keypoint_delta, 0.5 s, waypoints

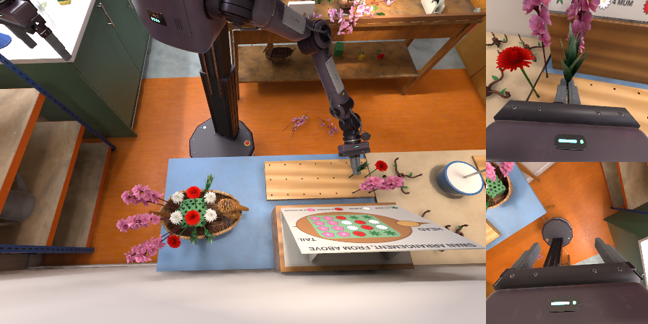R -529 424 504, -1 100 0, -92 -1 39, 110. L 460 883 314, 16 44 -89, -99 3 -16, 3. Base. Camera 960, -2 92 38, 100 2 0

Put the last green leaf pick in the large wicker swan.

R500500500499500500499500500 L317483479505479491496479490 B500500500
